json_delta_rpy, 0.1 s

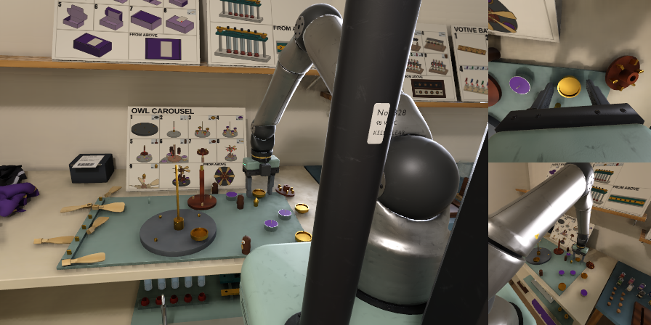R 599 73 827, 0 0 -100, 17 -99 0, 64. Camera -304 291 1295, 92 -17 -36, -16 -99 4

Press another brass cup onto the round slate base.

{}
